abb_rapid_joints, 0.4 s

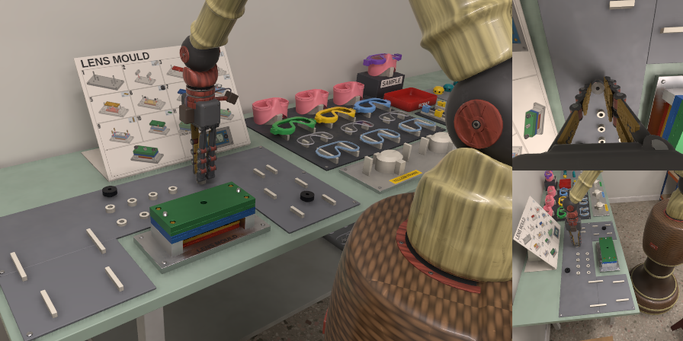R joints 29 38 27 76 0 38 -89, 600 -320 37, 0 0 -100, -86 51 0, 26. Torso joints 239. Base. Camera 108 604 573, 32 -83 -46, -93 -38 4
MoveAbsJ [29.4,38.3,26.8,76.4,0.2,38.2,-88.6], vmax, fine, tool0;
g_MoveTo 25.8;
Set_torso [238.7];
Set_base [0.0,0.0,0.0];

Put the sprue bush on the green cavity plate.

MoveAbsJ [28.8,33.2,26.6,79.8,0.1,40.2,-88.0], vmax, fine, tool0;
g_MoveTo 13.3;
Set_base [0.1,0.0,0.0];
